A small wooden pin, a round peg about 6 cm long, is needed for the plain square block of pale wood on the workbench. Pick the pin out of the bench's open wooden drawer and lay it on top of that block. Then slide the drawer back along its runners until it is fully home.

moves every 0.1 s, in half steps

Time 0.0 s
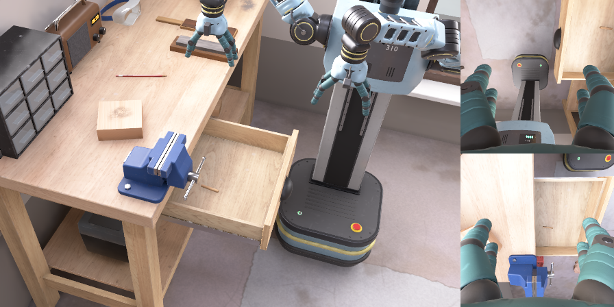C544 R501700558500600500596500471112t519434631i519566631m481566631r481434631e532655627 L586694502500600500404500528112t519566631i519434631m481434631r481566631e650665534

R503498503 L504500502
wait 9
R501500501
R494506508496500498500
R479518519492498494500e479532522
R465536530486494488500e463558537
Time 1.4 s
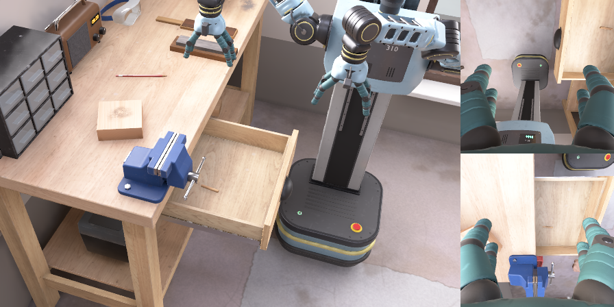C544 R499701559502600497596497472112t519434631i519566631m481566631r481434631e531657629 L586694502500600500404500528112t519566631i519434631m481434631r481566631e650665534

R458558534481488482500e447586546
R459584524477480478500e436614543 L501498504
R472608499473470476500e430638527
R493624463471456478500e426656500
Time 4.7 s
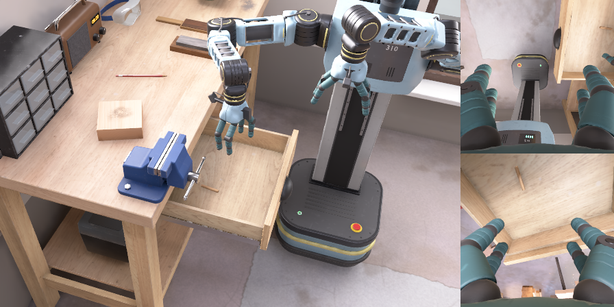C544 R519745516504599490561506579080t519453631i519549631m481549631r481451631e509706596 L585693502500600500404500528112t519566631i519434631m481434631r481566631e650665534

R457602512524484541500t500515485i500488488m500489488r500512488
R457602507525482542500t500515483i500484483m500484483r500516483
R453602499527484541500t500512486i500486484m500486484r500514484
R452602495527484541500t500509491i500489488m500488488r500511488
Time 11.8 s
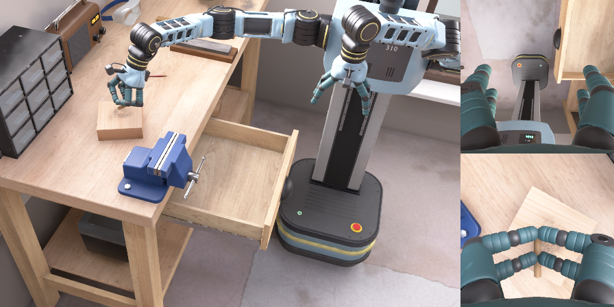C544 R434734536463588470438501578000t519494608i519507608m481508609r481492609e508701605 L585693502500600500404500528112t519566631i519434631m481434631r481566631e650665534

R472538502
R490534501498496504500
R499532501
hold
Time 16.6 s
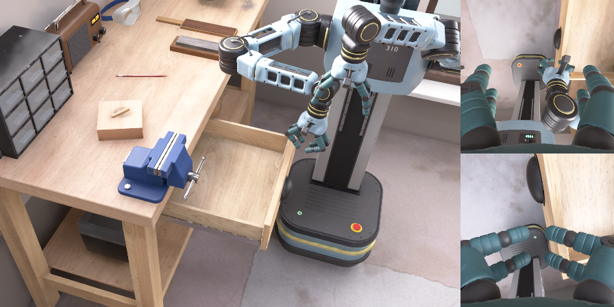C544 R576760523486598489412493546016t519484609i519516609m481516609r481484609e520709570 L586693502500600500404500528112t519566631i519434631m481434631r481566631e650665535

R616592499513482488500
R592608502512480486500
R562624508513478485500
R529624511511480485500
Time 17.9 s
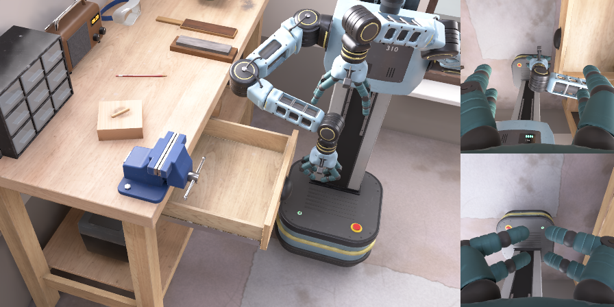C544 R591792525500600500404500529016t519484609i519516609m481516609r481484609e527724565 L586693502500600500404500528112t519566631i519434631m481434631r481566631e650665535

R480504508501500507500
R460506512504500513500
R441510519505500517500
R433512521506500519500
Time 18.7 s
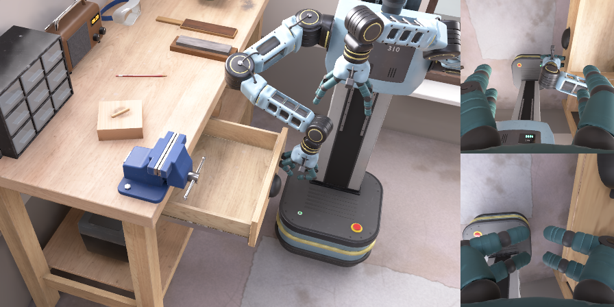C544 R569796531477597506407477528014t519484609i519515609m481514609r481484609e522722571 L587693502500600500404500528112t519566631i519434631m481434631r481566631e650666535

R365524540510500532500m500503501e467482544 L496500504
R364524541509500530500i500503500
R364524541509502530500
R364524541509502530500m500502500 L500500503
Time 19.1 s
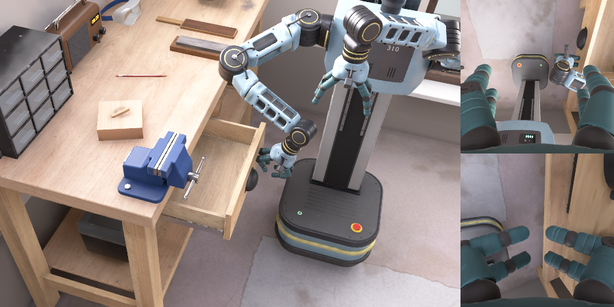C544 R549799537459591512413458526017t519484609i519517609m481517609r481484609e518720577 L586693502500600500404500528112t519566631i519434631m481434631r481566631e650665535

R364522541509502530500
R362522542510500529500
R362520542510500529500i500499500
R362520542509500527500
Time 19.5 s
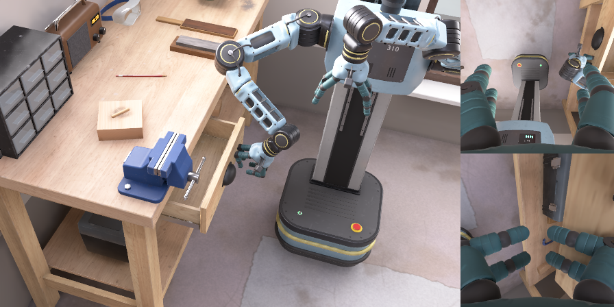C544 R528801544443581517423441523018t519484609i519518609m481518610r481484609e515719583 L586693502500600500404500528112t519566631i519434631m481434631r481566631e650665535

R364518544509502527500i500498500m500499499
R364518544509500527500m500498499
R362514545508500523500i500498500m500497499
R364512544504500516500m500496499
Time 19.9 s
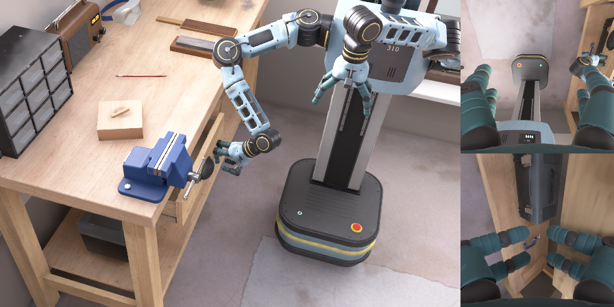C544 R507803550431569521434428519017t519484609i519517610m481519609r481484609e512719589 L586693502500600500404500528112t519566631i519434631m481434631r481566631e650665535

R378508539501500507500i500497499
R394506535m500496499
R414504528m500496499
R430504524
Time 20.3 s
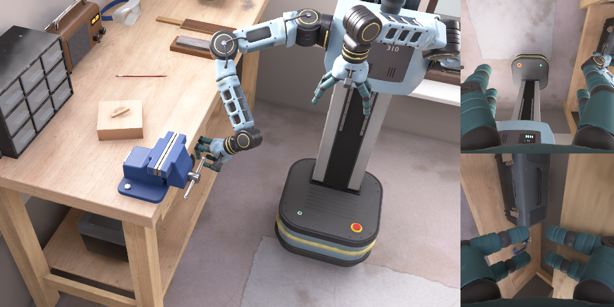C544 R492803554428566522436425518016t519484609i519516609m481516609r481484609e510717596 L586693502500600500404500528112t519566631i519434631m481434631r481566631e650665535

R443504520i500498499
R451504518
R464502514
hold
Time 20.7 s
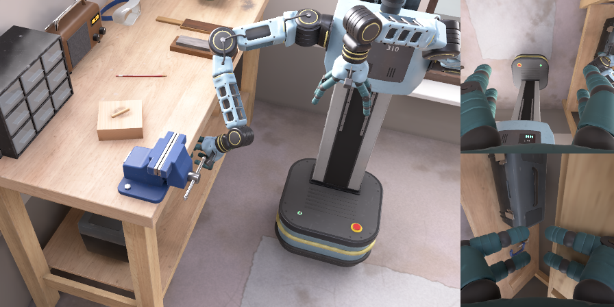C544 R486803556428566522437425518015t519484609i519515609m481515609r481484609e510716599 L586693502500600500404500528112t519566631i519434631m481434631r481566631e650665535

hold
hold
hold
R508504500t500495500i500506501m500506500r500495500e499490496
R534502493t500486505i500518506m500517506r500486505e502496485
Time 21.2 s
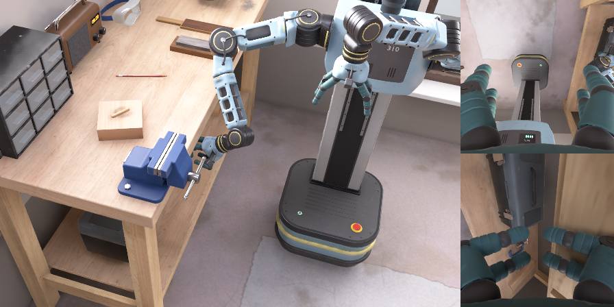C544 R486803556427565522437424518016t519483609i519515608m481515608r481483609e510716598 L586693502500600500404500528112t519566631i519434631m481434631r481566631e650665535

R566496483t500476516i500537521m500536521r500474520
R596488474t500467520i500541520m500540520r500468520
R609478468499500499500t500463515i500539514m500539514r500462515
R610476466i500522504m500523504
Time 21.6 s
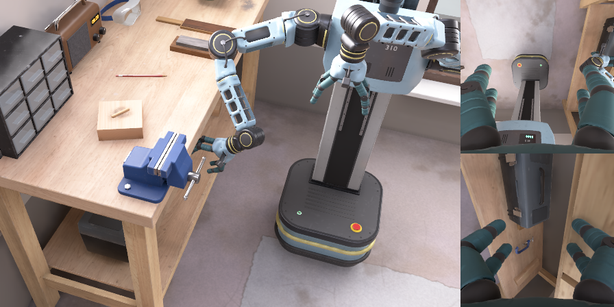C544 R496803554429568521435426519081t519453628i519551629m481550629r481456628e510716594 L585693502500600500404500528112t519566631i519434631m481434631r481566631e650665534

R599476472i500510501m500511501r500484501
R580480478i500502500 L500500503
R553486487
hold
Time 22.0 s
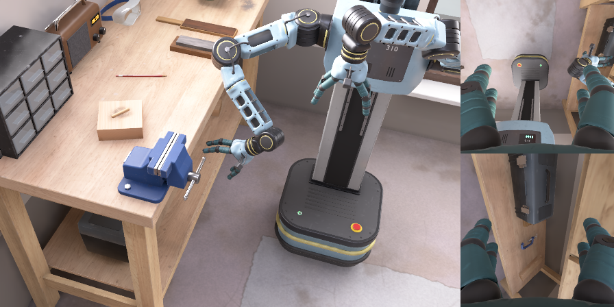C544 R512799549429568521435426519112t518434631i519566631m481566631r481434631e513718587 L586693502500600500404500528112t519566631i519434631m481434631r481566631e650665534

hold
hold
hold
hold
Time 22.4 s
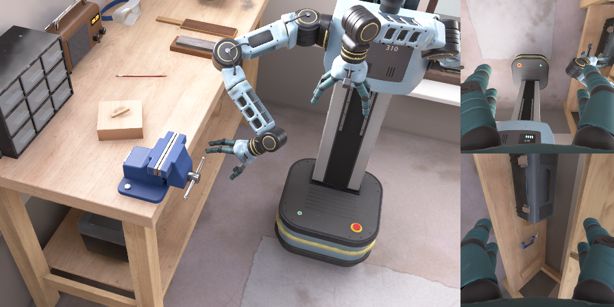C544 R513799548430568521435426519112t518434631i519566631m481566631r481434631e513718586 L586694502500600500404500528112t519566631i519434631m481434631r481566631e650665535

hold
hold
hold
hold
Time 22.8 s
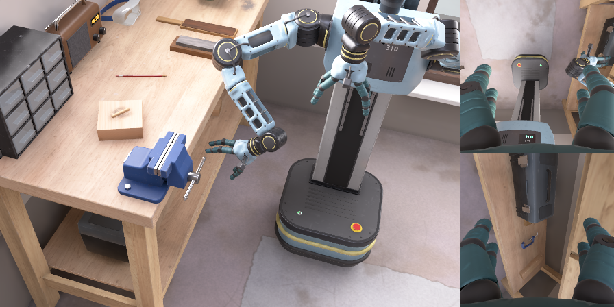C544 R513799548430568521435426519112t518434631i519566631m481566631r481434631e513718586 L586694502500600500404500528112t519566631i519434631m481434631r481566631e650665535

hold
hold
hold
hold
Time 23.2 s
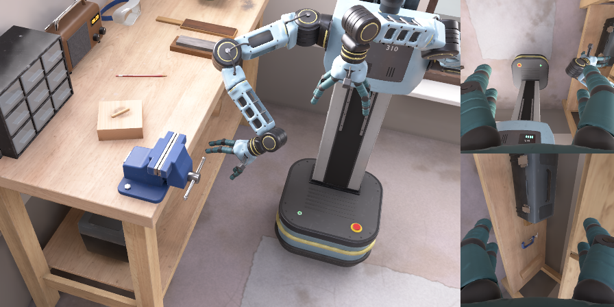C544 R513799548430568521435426519112t518434631i519566631m481566631r481434631e513718586 L586694502500600500404500528112t519566631i519434631m481434631r481566631e650665535

done
